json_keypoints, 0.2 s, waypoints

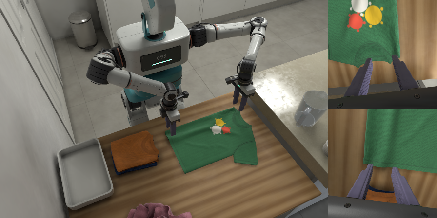R 373 -49 890, 7 0 -100, 100 1 7, 43. L 371 337 891, 7 0 -100, -100 -1 -7, 46. Base. Camera 1041 -337 1952, -59 22 -78, 38 93 -2
{"right": {"points": [365.2, -49.5, 1010.2, 341.4, -49.3, 888.4, 404.6, -48.6, 892.6]}, "left": {"points": [363.3, 336.9, 1010.2, 338.4, 336.8, 888.3, 404.0, 337.4, 892.7]}, "base": [0.0, 0.0, 0.000]}

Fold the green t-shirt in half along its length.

{"right": {"points": [397.5, -47.3, 1010.4, 370.1, -48.2, 888.9, 436.3, -47.5, 892.1]}, "left": {"points": [395.6, 337.9, 1009.4, 368.6, 337.8, 887.9, 434.2, 338.4, 891.1]}}
